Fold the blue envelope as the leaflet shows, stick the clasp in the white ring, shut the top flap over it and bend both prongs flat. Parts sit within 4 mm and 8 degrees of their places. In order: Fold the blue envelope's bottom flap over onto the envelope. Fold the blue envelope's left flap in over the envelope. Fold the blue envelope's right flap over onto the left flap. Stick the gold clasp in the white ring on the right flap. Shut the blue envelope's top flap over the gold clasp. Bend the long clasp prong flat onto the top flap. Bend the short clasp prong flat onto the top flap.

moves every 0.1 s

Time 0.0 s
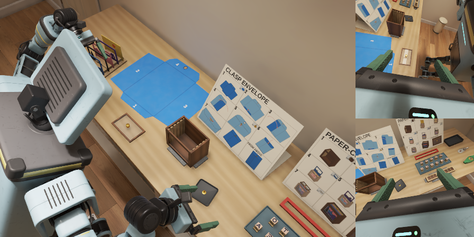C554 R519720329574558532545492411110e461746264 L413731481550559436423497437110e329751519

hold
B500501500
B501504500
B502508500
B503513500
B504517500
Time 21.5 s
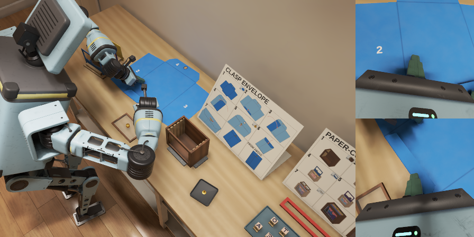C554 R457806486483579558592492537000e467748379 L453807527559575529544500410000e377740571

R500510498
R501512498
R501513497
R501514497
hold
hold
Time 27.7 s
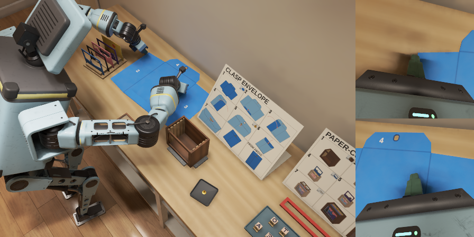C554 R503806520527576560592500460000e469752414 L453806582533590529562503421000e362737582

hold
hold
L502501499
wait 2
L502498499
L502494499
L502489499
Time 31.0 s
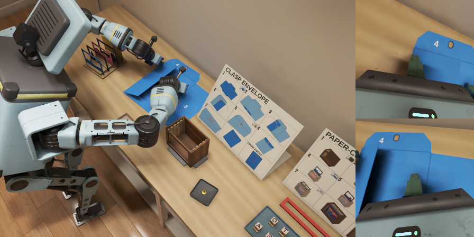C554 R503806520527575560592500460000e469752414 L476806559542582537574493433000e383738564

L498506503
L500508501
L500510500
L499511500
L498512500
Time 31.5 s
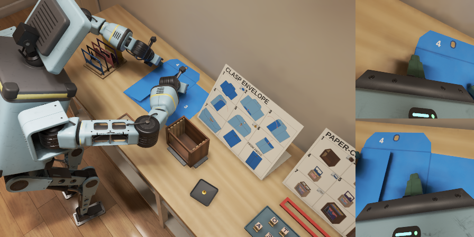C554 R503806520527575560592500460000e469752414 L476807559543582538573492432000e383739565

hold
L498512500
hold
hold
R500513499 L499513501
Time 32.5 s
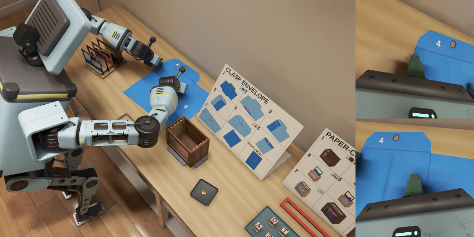C554 R502806520527575560591499459000e469752414 L476807559545581538573491432000e382739566

R486513505 L486513507
R486514505e499501505 L486513507
R486514505 L487513508
R486514505 L487513508
R486514506 L487513508
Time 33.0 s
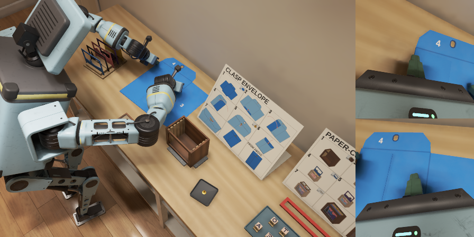C554 R497806522528575560591499459000e469751415 L470807561545581537573491432000e378738570

R486514506 L487513508
R486514506 L487513508
R486514505 L487513507
R486514505 L487513507
R485514506 L487513508
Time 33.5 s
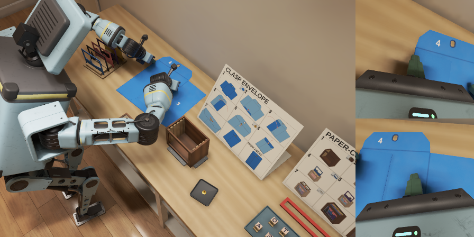C554 R493806524528575560591499459000e469752417 L466807563545581537573491432000e374738574

R485514506 L487513508
R485514506 L487513508
R486514506 L488513508
R486514506 L488513507e495501504
R486514505 L488513507e495501504
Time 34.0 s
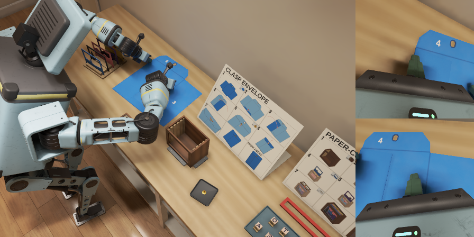C554 R488806527528575560591499459000e468752419 L460807566545581538573491432000e370737577

R488514505 L490513506e496501503
R492514503 L494513505
R496514501 L498513503
hold
hold
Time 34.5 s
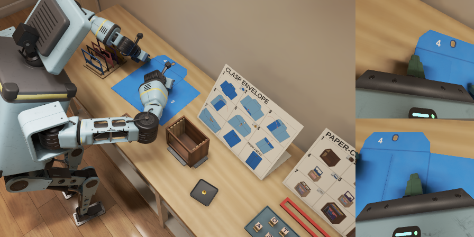C554 R486806527528575560591499459000e468753419 L459807567544581538573492432000e369736578

R497505500 L499513502
R499495499
R506486491496501502500
R517478481495504502500e505480488
R526484471494505503500e505481482
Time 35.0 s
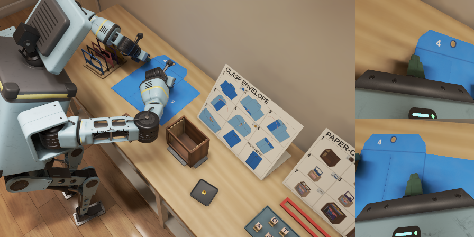C554 R487802525527578557591499458000e469748417 L459807567544582538573492432000e369736578

R532493464493506503500e504487478
R534499460493506503500e503491477
R534501460493506503500
R534503461493506503500
R532506463494506503500
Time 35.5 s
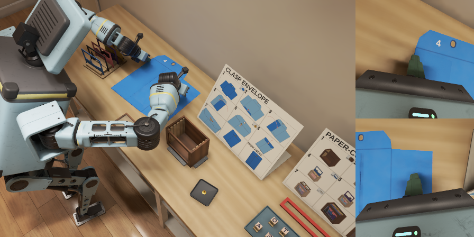C554 R505799502528586543585498448000e471743405 L459807567544582538573492432000e369736578

R528510469495505503500
R522515475495504502500
R515517483496503502500
R509515491
R504513497499501500500
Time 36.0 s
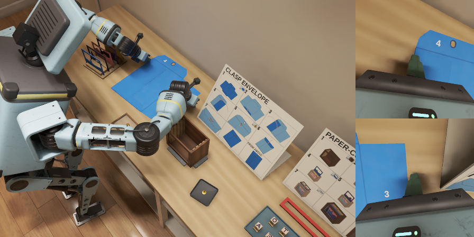C554 R515805490527590535582498442000e471745401 L459807567544582538573492432000e369736578

R501512499
R500508501
hold
hold
R497503504
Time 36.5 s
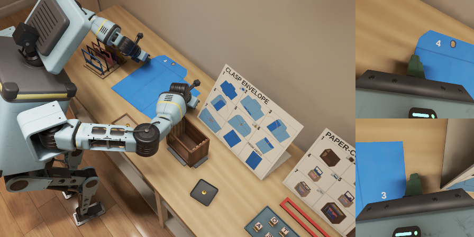C554 R515807489528590534581497442000e471746401 L459807567544582538573492432000e369736578

R494502507
R492502508
R494501507
R496501505
R499501504
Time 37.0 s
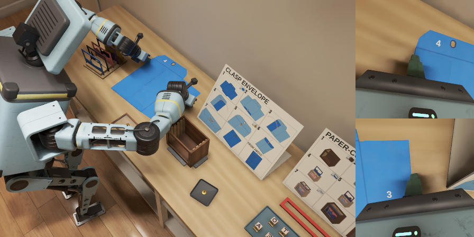C554 R512807492528590534581497442000e471746402 L459807567544582538573492432000e369736578

R500500503
hold
R501499502
R501499502
R501497502
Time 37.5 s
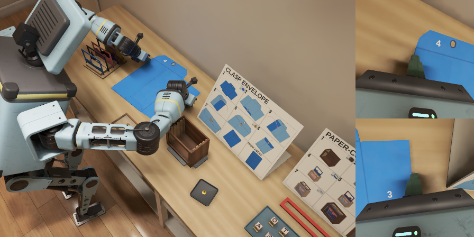C554 R512806492528590534581497442000e471746402 L459807567544582538573492432000e369736578

R501496502
R501497502
hold
hold
hold
R500497502e501494501
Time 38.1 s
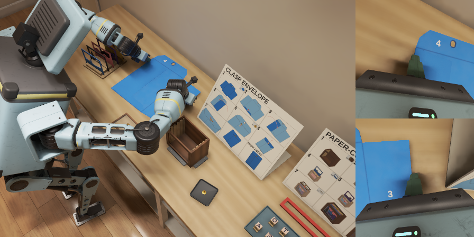C554 R512805492528590534581497442000e471745402 L459807567544582538573492432000e369736578

R500494502
R500490502
R499487503
R498483504
R497482505
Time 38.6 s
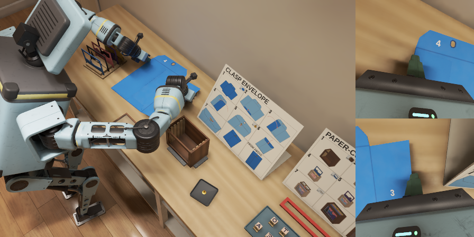C554 R512798493528590534581497442000e471741402 L459807567544582538573492432000e369736578

R496481506
R494479508
R492478510
R491479511
R489479513
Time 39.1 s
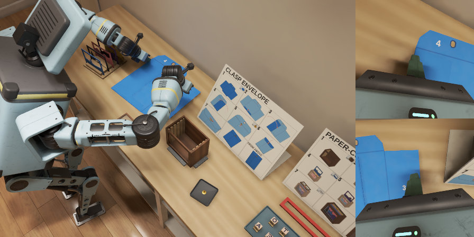C554 R507786497528590534581497442000e471736404 L459807567544582538573492432000e369736578

R486480515
R484480518
R481482520501499501500
R478485523502499501500
R475490525503499500500e498491514
